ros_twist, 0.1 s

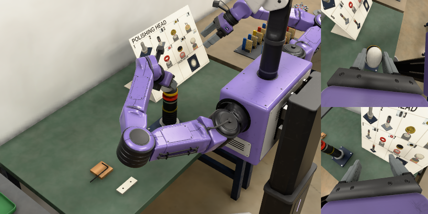R 451 -258 257, 54 45 -71, 64 -77 0, 80. L 388 90 250, 10 -68 -72, -99 -15 1, 46. Base. Camera -400 1154 1215, 47 -61 -63, -79 -62 1

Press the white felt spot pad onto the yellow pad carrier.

right_twist: {linear: {x: 0.000, y: 0.000, z: 0.000}, angular: {x: 0.00, y: 0.00, z: 0.00}}
right_gripper: {position: 0.080}
left_twist: {linear: {x: 0.007, y: -0.031, z: -0.036}, angular: {x: 0.00, y: 0.00, z: 0.00}}
left_gripper: {position: 0.044}
cmd_vel: {linear: {x: 0.000, y: 0.000}, angular: {z: 0.00}}
